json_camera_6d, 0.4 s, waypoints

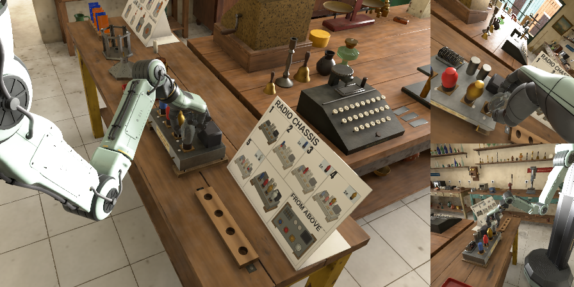R -87 -50 1157, -8 75 66, 91 -22 36, 43, tips 20 25 148, 31 87 150, 8 86 150, -13 52 67. Base. Camera 1683, 7 -75 -65
{"arm": {"position": [-0.087, -0.050, 1.157], "rotation": [-0.414, -0.627, 0.660, 0.907, -0.218, 0.361], "gripper": 0.043, "thumb": [0.020, 0.025, 0.148], "index": [0.031, 0.087, 0.150], "middle": [0.008, 0.086, 0.150], "ring": [-0.013, 0.052, 0.067]}, "base": [0.000, 0.000, 0.000]}

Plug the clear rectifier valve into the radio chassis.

{"arm": {"position": [-0.084, -0.092, 1.119], "rotation": [-0.422, -0.626, 0.656, 0.903, -0.224, 0.367], "gripper": 0.061, "thumb": [0.020, 0.015, 0.148], "index": [0.031, 0.096, 0.150], "middle": [0.008, 0.096, 0.150], "ring": [-0.013, 0.049, 0.075]}, "base": [0.000, 0.000, 0.000]}
